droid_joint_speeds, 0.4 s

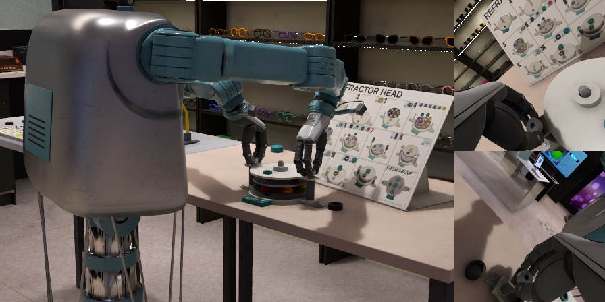R joints 90 15 -101 63 110 -108 -149, 461 -157 946, 0 1 -100, -95 -31 0, 19, tips 15 29 124, 24 63 125, 6 64 125. L joints 75 14 -90 114 36 -111 114, 417 32 945, -1 0 -100, -93 -37 0, 18, tips 15 -30 124, 24 -63 125, 6 -63 125. Torso joints 342. Base. Camera -569 -1442 1340, 51 83 -21, 85 -52 0

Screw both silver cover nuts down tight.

[-0.08, 0.19, 0.16, -0.03, 0.25, 0.21, 0.70, 0.96, 0.002, 0.013, -0.004, -0.002, -0.005, -0.001, 0.000, -0.006, -0.002, 0.27, 0.32, -0.28, 0.27, -0.01, 0.75, -0.58, 0.97, 0.000, 0.000, 0.000, 0.000, 0.000, 0.000, 0.000, 0.000, 0.000, 0.001, 0.000, 0.000, 0.000]
